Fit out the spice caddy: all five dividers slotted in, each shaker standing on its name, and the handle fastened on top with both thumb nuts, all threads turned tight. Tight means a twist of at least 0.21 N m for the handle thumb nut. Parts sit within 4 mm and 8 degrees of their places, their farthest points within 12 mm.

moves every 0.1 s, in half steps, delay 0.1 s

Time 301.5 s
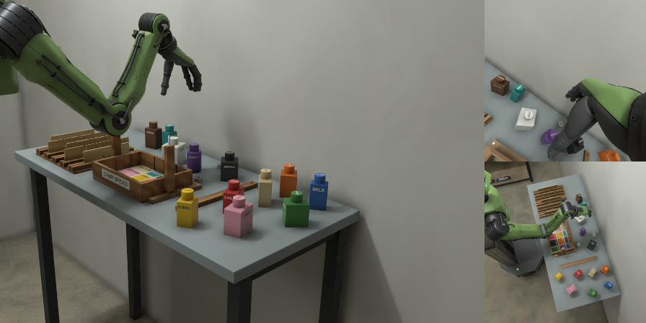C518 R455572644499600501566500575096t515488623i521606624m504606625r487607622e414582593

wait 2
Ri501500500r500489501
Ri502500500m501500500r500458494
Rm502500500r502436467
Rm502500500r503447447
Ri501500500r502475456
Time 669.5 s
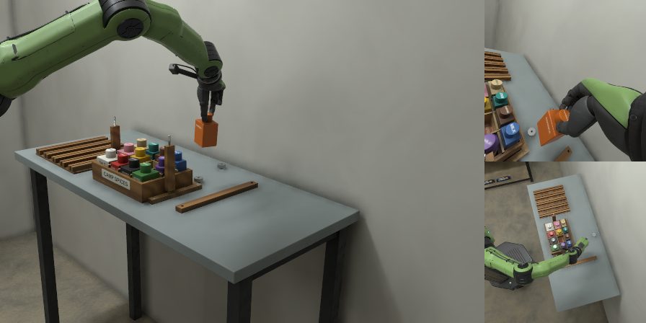C518 R479580603496598520517481597023t516527624i524564625m507565625r489543555e442509514

R406484510498476499500
R394486507498476499500
R389492504498476499500
R390500498497480498500
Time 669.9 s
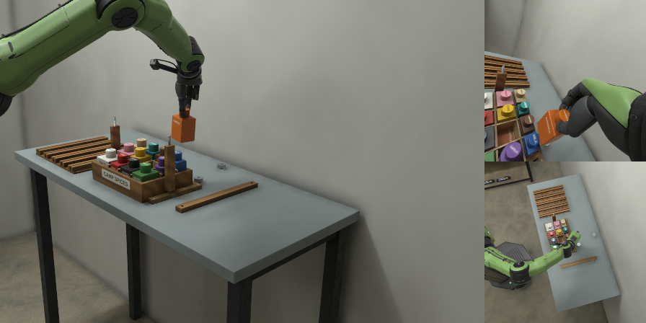C518 R461578605494598518502482598023t516527624i524564625m507565625r489543555e439503513

R408514495498486496500
R430530494497492494500
R461538496497498494500
R485536498498504496500
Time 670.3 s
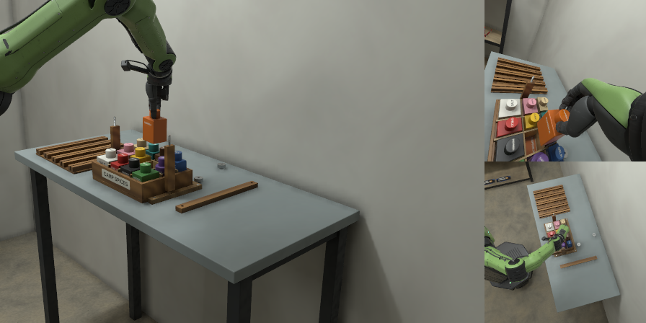C518 R442580605496599516491484598023t516527624i524564625m507565625r489543555e435498513

R497522501499504497500
Rt500512497m499495499
hold
hold
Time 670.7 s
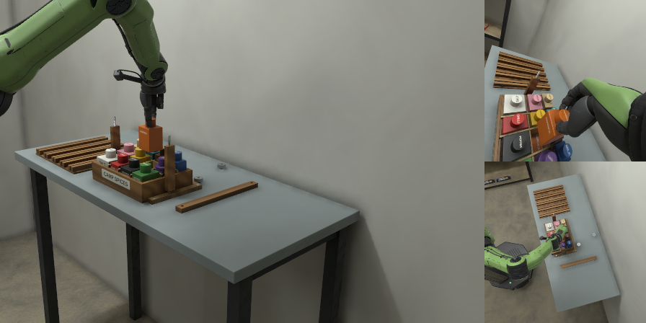C518 R440586604498599515492485599023t516527624i524564625m506565625r489543555e436499516

hold
hold
R500498500501498498500
R497496501502496497500
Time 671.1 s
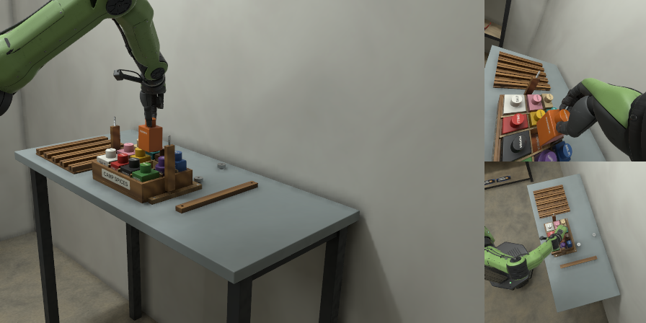C518 R440586604498599515492485599023t516527624i524564625m506566626r489543555e436499516

R496496500503496495500
R496498500
R497498498500498496500
hold
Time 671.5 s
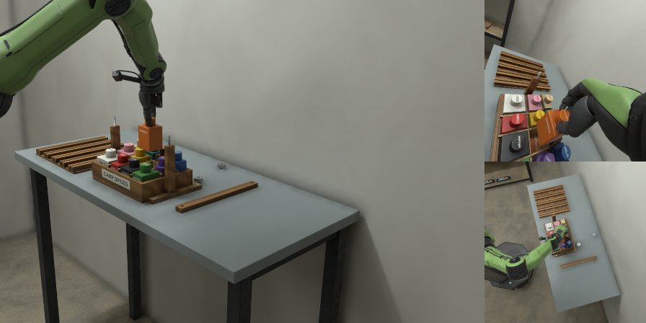C518 R439585604501599516490484598023t516527624i524564625m506566626r489543555e435499515

hold
hold
hold
hold
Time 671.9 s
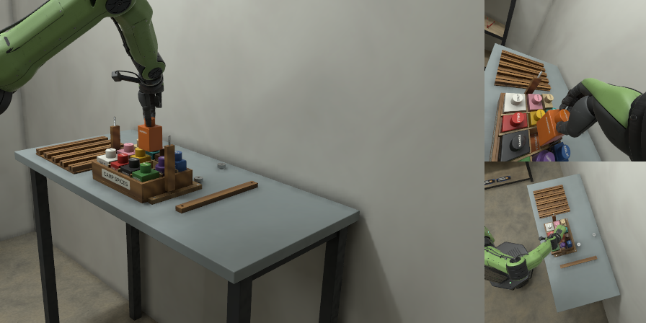C518 R439585604502599516489484598023t516527624i524564625m506566626r489543555e436498515

R499502502e498506499
R499514502e498518499
R500530500e498532499
R500544500e502540501
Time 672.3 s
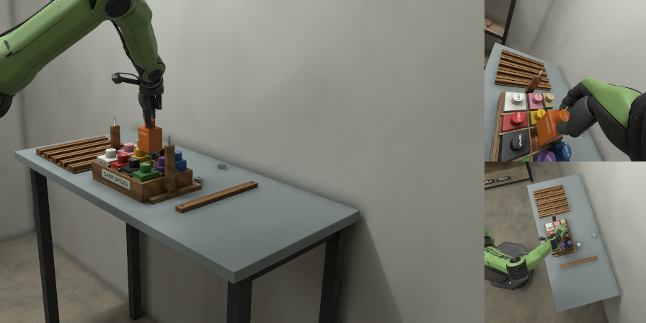C518 R439587604502599516489484598023t516527624i524564625m506566626r489543555e435500515

R500554500e503548502
R499554502e502550501
R499548502e500548500
R499546502t499512497e500546500
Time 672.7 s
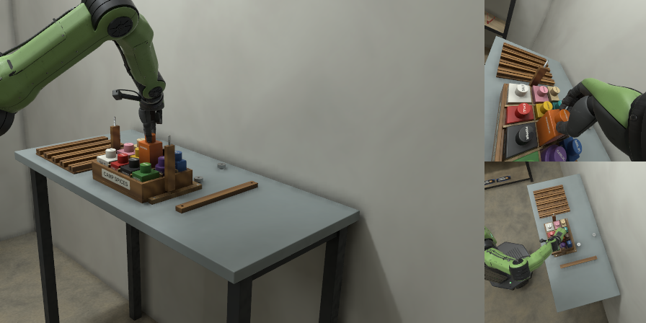C518 R439598604502599516489484598023t516527624i524564625m506566626r489543555e436509515

R499548502e500546500
R499546502e500546500
R499542502e498544499
R499530502e497540498
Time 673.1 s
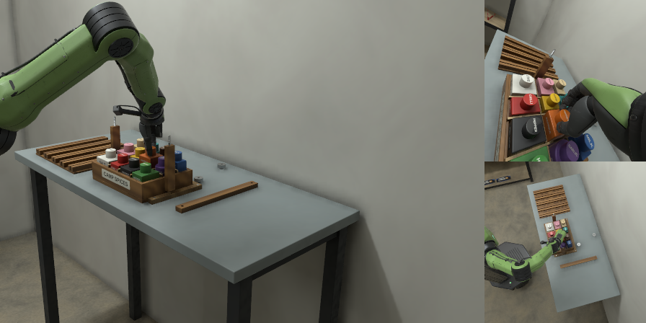C518 R439608604502599516489484598023t515527624i524564625m506566626r489543555e436519515

R499516502e497522498
hold
hold
R498500499t501510498
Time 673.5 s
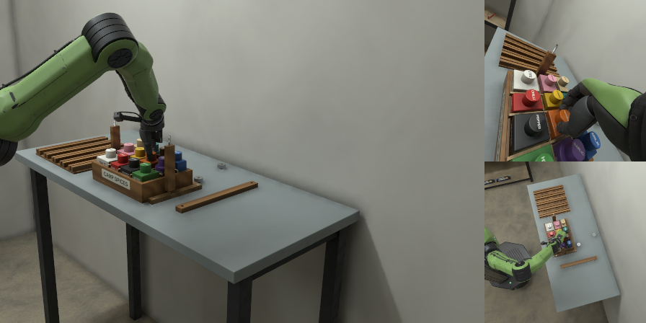C518 R439611604502599516489484598023t514527624i524564625m506566626r489543555e435524515

R500500500t500504499i500498499m500498499
R500498500t500499500i500501500m500501500
R500496500t500498500i500502500m500502500
R498490499501500503500t500497500i500503500m500503500
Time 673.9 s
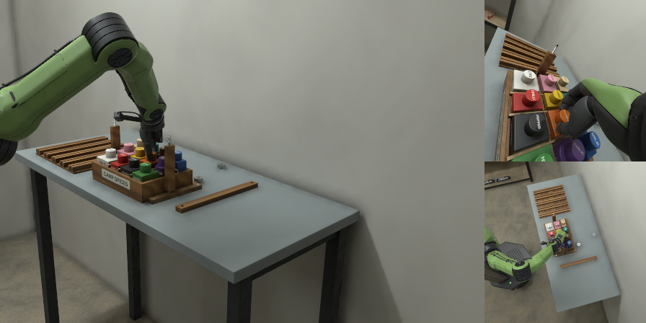C518 R439611604502599516489484598025t514525624i524565625m506567626r489543555e435524515

R500484500501498503500t500496500i500504500m500504500
R500476500501496503500t500495500i500507500m500506500r500498504
R500468500502494504500t501497500r501497506
R500462500501496505500m501502499r501498507
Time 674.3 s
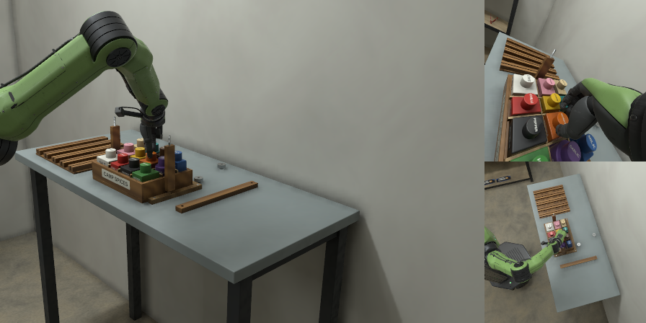C518 R439607605499599517487483598035t514521624i524570625m506572626r489542557e435523514

R501464498500496504500r500499506
R500472500r500500504
R500482500500498500500r500500503
hold
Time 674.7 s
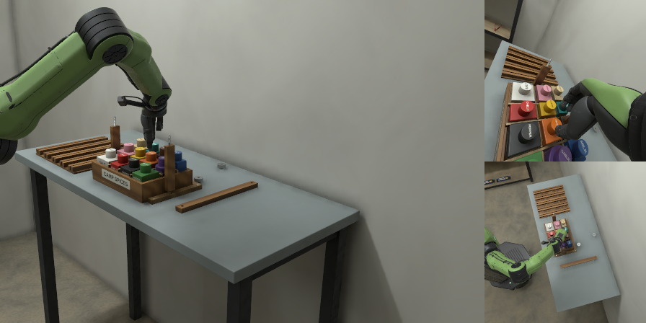C518 R439600604496599517485483597037t515520624i524572625m507573625r490540565e433522512

hold
hold
R506486501501502503500
R515474502504504505500i500501500m500501500
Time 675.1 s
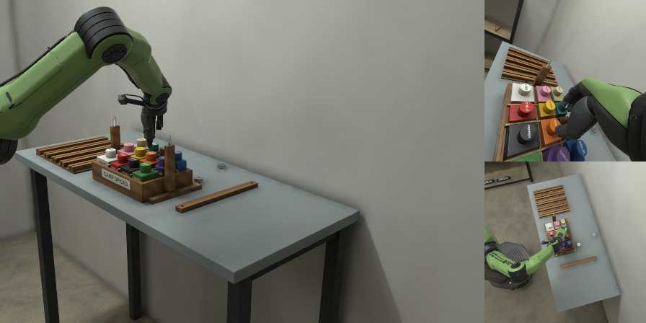C518 R439600604496598517485483597038t515520624i524572625m507573625r490541566e433521511

R535470507510510506500
R553480508515518506500
R568490510518526508500
R575502507520532509500
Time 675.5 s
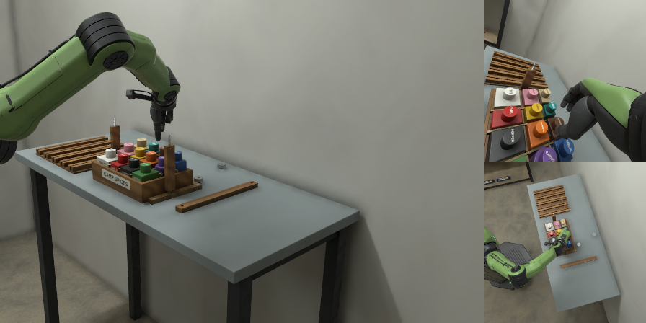C518 R447594606494597525495475597038t515520624i524573625m507574625r490541566e435524508

R574512504521534508500
R573518498521534508500
R564526493519534507500
R559532490519534507500t500499500
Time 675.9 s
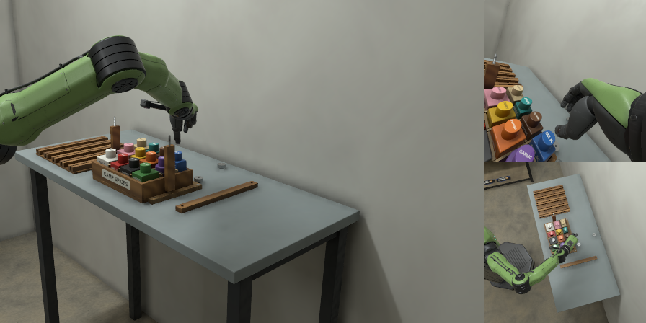C518 R463597607495591541519461590038t515520624i524573625m507574625r490541566e441534502

R550538485519536507500
R543542481518536506500
R539544477518536506500
R534546474516536505500i500501500m500501500
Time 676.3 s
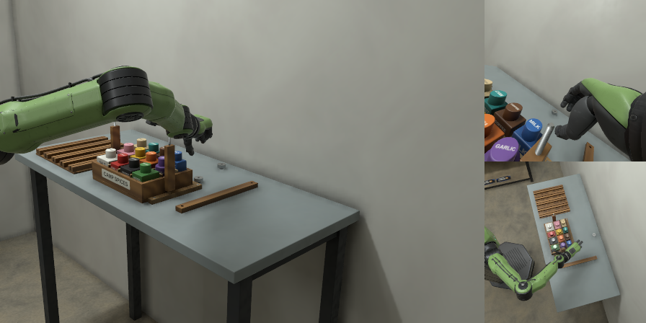C518 R473605604503585553542451576039t515520624i524573625m507574625r490541566e446546495

R527548469515536506500
R523550465514536508500
R519550463512538507500
R518548462509538508500
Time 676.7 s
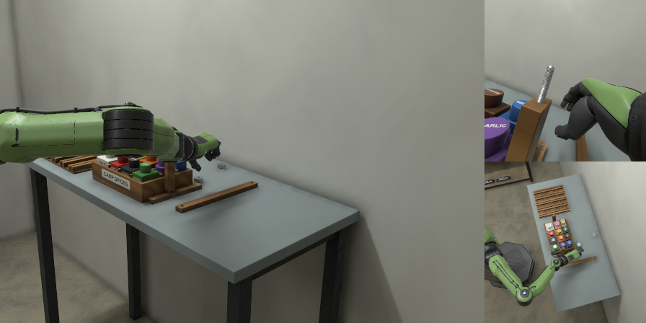C518 R479614598513579559562447557040t515520624i524574625m507575625r490541566e449563487

R515542462508534507500
R512536468508530507500
R508528475506522506500
R506520482502516504500
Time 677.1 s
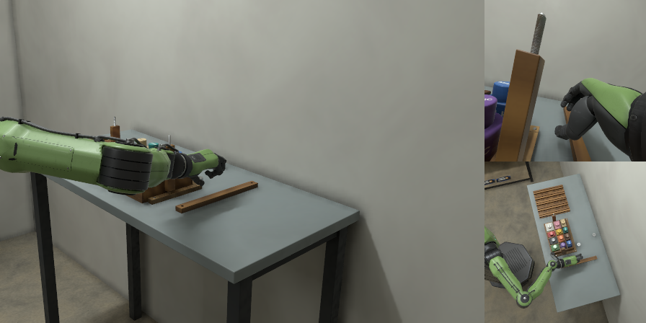C518 R483623590523577560577448537040t515520624i524574625m507575625r490541566e448579481

R503510490
hold
hold
R498500499500500500500
hold
